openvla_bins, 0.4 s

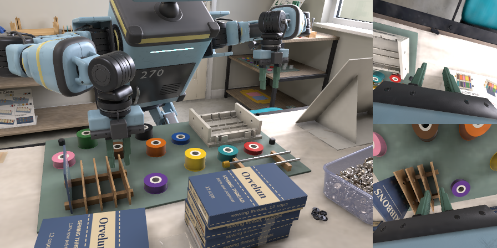R -152 82 685, -3 90 43, 94 -12 32, 22. L 287 -135 1045, 3 96 29, 94 -13 32, 40. Base. Camera 454, 2 -90 -44

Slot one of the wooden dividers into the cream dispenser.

129 135 131 128 128 128 52 128 128 128 128 128 128 94 128 128 128
